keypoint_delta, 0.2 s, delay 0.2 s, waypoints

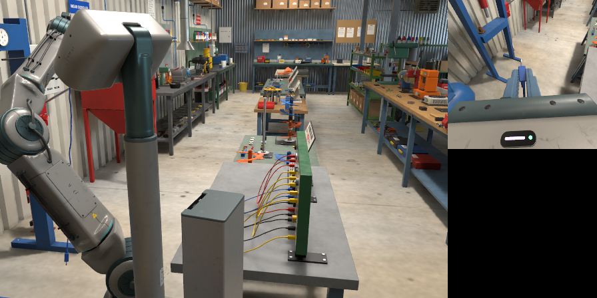R -486 81 1233, -33 42 85, 93 0 36, 12. Base. Camera 773, 0 28 96, 100 0 0

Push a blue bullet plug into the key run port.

R501500502508501502486501494 B616488380
